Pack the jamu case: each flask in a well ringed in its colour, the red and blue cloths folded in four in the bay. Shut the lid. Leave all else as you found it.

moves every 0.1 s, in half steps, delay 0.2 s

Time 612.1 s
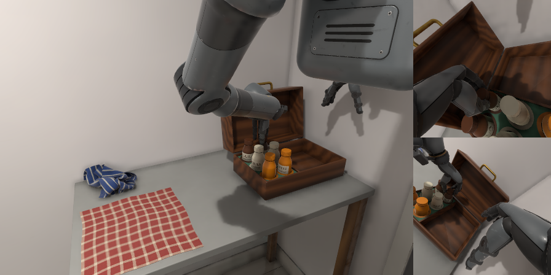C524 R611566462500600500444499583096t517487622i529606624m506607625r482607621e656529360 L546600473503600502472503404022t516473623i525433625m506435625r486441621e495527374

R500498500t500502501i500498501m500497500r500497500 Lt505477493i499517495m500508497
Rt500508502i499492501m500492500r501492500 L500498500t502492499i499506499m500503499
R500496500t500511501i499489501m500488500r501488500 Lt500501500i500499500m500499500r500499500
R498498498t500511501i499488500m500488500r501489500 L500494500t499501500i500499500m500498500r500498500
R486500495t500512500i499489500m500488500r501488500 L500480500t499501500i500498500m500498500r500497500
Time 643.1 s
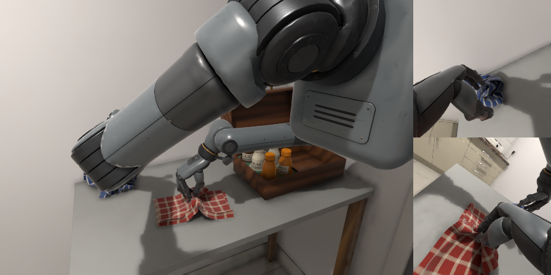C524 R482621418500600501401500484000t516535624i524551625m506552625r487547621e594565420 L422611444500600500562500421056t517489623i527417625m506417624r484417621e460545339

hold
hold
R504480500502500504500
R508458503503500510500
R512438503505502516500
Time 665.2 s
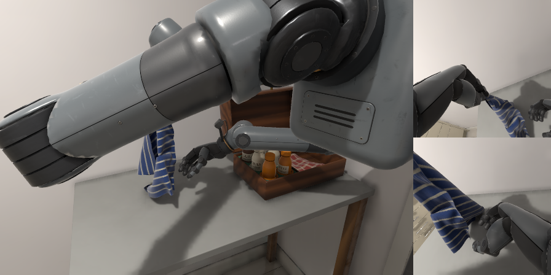C524 R479609434439555443447525581039t517519623i526575624m506575624r485576621e606571410 L460550431489598514561518423000t514454622i524450625m506448623r487453621e451530321

hold
hold
hold
hold
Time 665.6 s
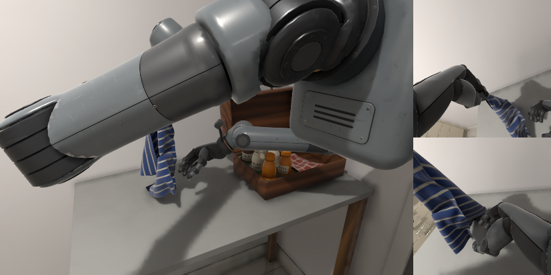C524 R479609433439555443447525581039t517519623i526575624m506575624r485576621e606571410 L460550430489598514561518423000t514454622i524450625m506448623r487453621e451530321

hold
hold
hold
hold
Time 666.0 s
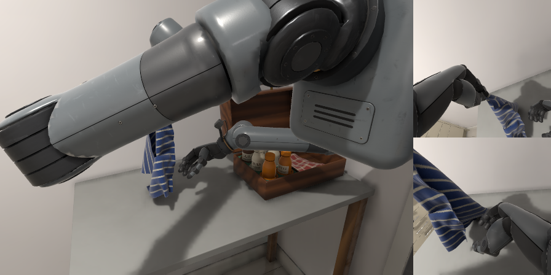C524 R479609434439555443447524581039t517519623i526575624m506575624r485576621e606571410 L460550430489598514561518423000t514454622i524450625m506448623r487453621e451530321

hold
hold
hold
hold
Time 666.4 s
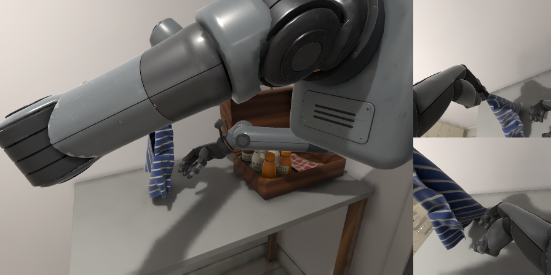C524 R479609434439555443447524581039t517519623i526575624m506575624r485576621e606571410 L460550430489598514561518423000t514454622i524450625m506448623r487453621e451530321

hold
hold
hold
hold
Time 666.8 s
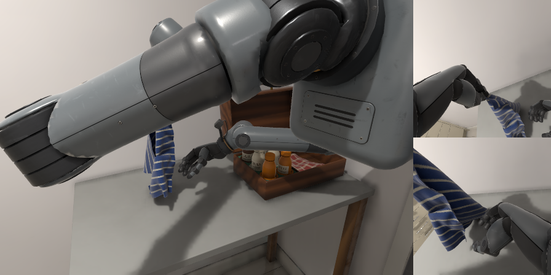C524 R479609434439555443447524581039t517519623i526575624m506575624r485576621e606571410 L460550430489598514561518423000t514454622i524450625m506448623r487453621e451530321

hold
hold
hold
hold
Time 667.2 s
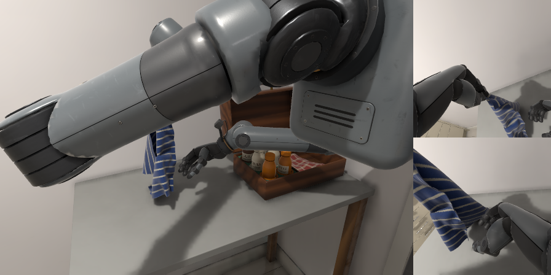C524 R479609434439555443447524581039t517519623i526575624m506575624r485576621e606571410 L460550430489598514561518423000t514454622i524450625m506448623r487453621e451530321

hold
hold
hold
hold
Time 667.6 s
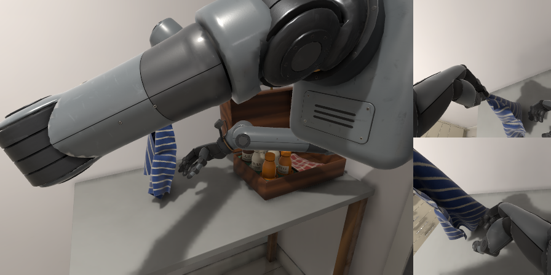C524 R479609434439555443447524581039t517519623i526575624m506575624r485576621e606571410 L460550430489598514561518423000t514454622i524450625m506448623r487453621e451530321

hold
hold
hold
hold
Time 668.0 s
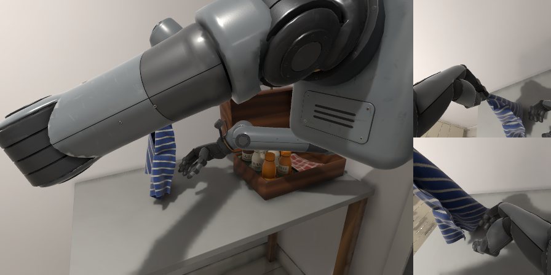C524 R479609434439555443447524581039t517519623i526575624m506575624r485576621e606571410 L460550430489598514561518423000t514454622i524450625m506448623r487453621e451530321

hold
hold
hold
hold
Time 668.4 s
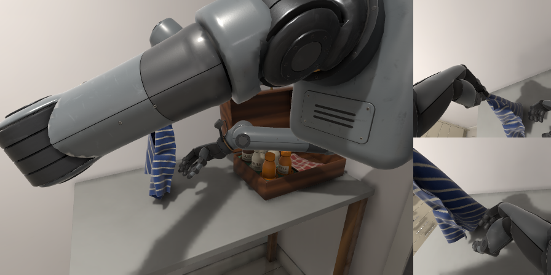C524 R479609434439555443447524581039t517519623i526575624m506575624r485576621e606571410 L460550430489598514561518423000t514454622i524450625m506448623r487453621e451530321

hold
hold
hold
hold
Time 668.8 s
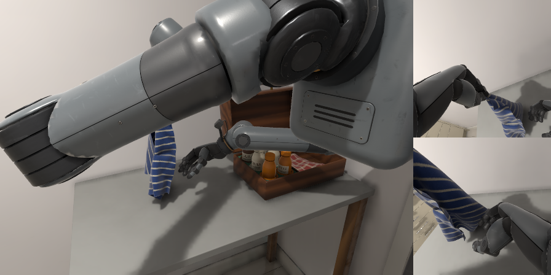C524 R479609434439555443447524581039t517519623i526575624m506575624r485576621e606571410 L460550430489598514561518423000t514454622i524450625m506448623r487453621e451530321

hold
hold
hold
hold
hold
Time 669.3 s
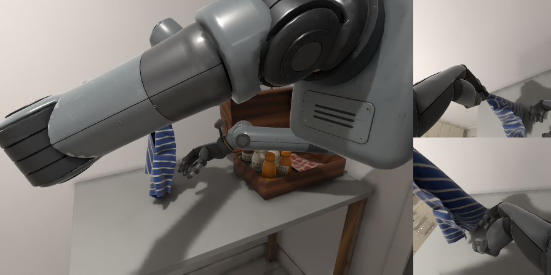C524 R479609434439555443447524581039t517519623i526575624m506575624r485576621e606571410 L460550430489598514561518423000t514454622i524450625m506448623r487453621e451530321

hold
hold
hold
hold
hold
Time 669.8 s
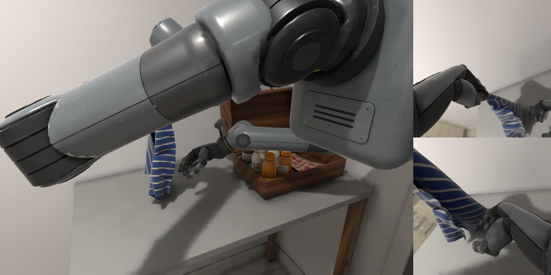C524 R479609434439555443447524581039t517519623i526575624m506575624r485576621e606571410 L460550430489598514561518423000t514454622i524450625m506448623r487453621e451530321

hold
R485498489e492498505
R470496478e481494511
R460496469e473492514
R457498465e471490516
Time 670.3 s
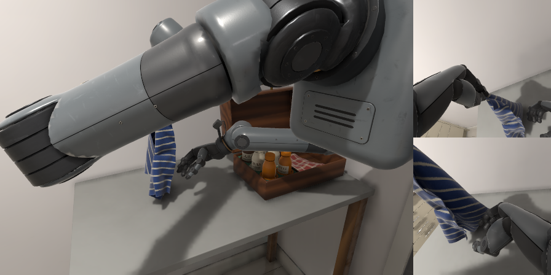C524 R475608431439555443447524581039t517519623i526575624m506575624r485576621e604571411 L460550430489598514561518423000t514454622i524450625m506448623r487453621e451530321

R460506467e469492510 L500500500
R468516472e472498496
R476520476e475502486
R479516480e477500482
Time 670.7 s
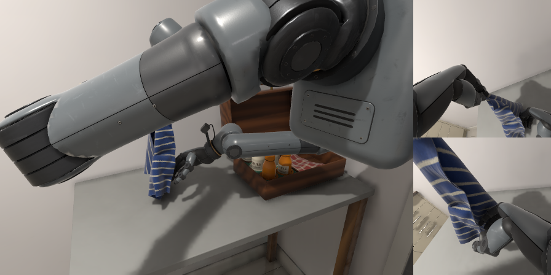C524 R468610425439555443447525581039t517519623i526575624m506575624r485576621e599569413 L460550430489598514561518423000t514454622i524450625m506448623r487453621e451530321

R489510487e487500489
R496504496
hold
hold
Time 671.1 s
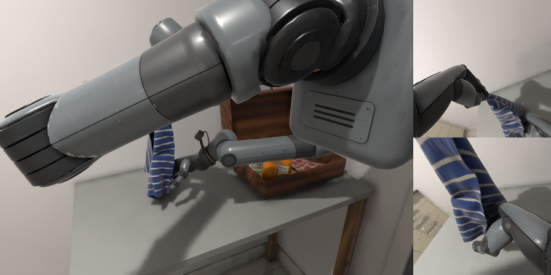C524 R464613421439555443447525581039t517519623i526575624m506575624r485576621e594569410 L460550430489598514561518423000t514454622i524450625m506448623r487453621e451530321

hold
hold
hold
hold
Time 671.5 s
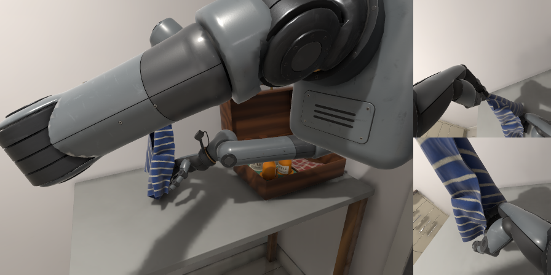C524 R464613421439555443447525581039t517519623i526575624m506575624r485576621e594569410 L460550430489598514561518423000t514454622i524450625m506448623r487453621e451530321

hold
hold
Rt500503500i500498500m500498500r500497500
Rt500505500i500496500m500496500r500495500
Ri500496500r500495500
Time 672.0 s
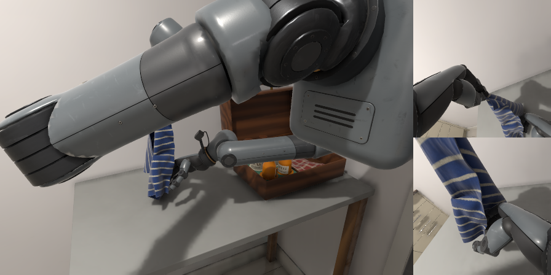C524 R464613421439555443447525581039t517519623i526575624m506575624r485575621e594569410 L460550430489598514561518423000t514454622i524450625m506448623r487453621e451530321

Rt500504500i500496500m500496500r500495500
Rt500503500i500496500m500496500r500494500
Rt500503500i500496500m500496500r500495500
Rt500503500i500496500m500496500r500494500
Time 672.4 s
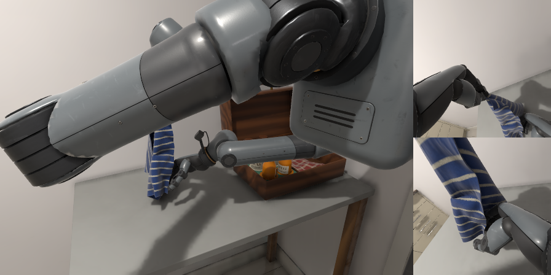C524 R464613421439555443447525581029t517524623i526570624m506570624r485569621e594569410 L460550430489598514561518423000t514454622i524450625m506448623r487453621e451530321

Rt500503500i500496500m500496500r500494500
Rt500503500i500496500m500496500r501494500
Rt500504500i500496500m500496500r501494500
Rt500504500i500496500m500496500r501494500
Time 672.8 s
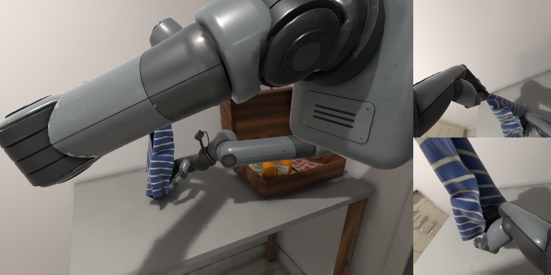C524 R464613421439555443447525581021t517528623i525565624m506565624r486562621e594569410 L460550430489598514561518423000t514454622i524450625m506448623r487453621e451530321

Rt500504500i500496500m500496500r501494500
Rt500504500i500496500m500496500r501494500
Rt500504500i500495500m500496500r501494499
Rt500504500i500495500m500496500r501494499
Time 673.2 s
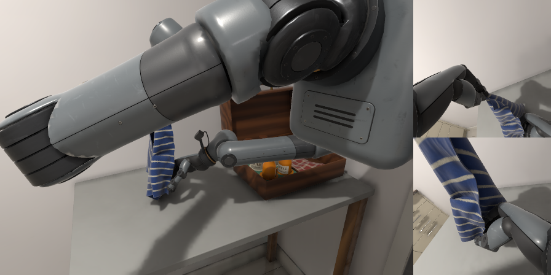C524 R464613421439555443447525581011t517532623i525560625m506560624r487554621e594569410 L460550430489598514561518423000t514454622i524450625m506448623r487453621e451530321

Rt500504500i500495500m500496500
Rt499504500i500495500m500496500
Rt499504500i500495500m500496500
Rt500504500i499495499m500495500
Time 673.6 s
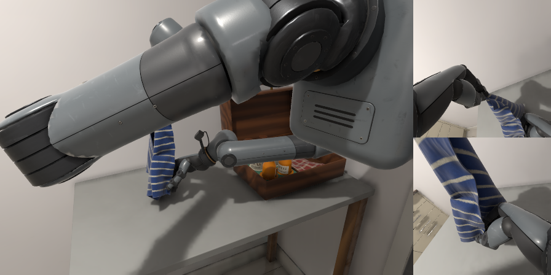C524 R464613421439555443447525581001t517537623i524555625m506555624r487548621e594569410 L460550430489598514561518423000t514454622i524450625m506448623r487453621e451530321

Rt500505500i499494499m500495500
Rt500507500m500495500
Rt501510497i499493498m500497499
Rt504527488i499483493m500491495
